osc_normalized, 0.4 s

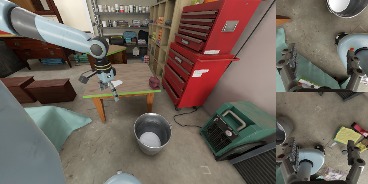R 628 -241 707, 0 0 -100, 0 -100 0, 104. L 292 429 656, 0 0 -100, 0 -100 0, 104. Head 46 39. Camera 140 62 972, 54 56 -63, 72 -69 0

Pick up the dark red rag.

[0.000, 0.000, 0.000, 0.000, 0.000, 0.000, -1.00, 0.153, 0.003, -0.022, 0.034, -0.059, 0.098, -1.00, 0.000, 0.000]
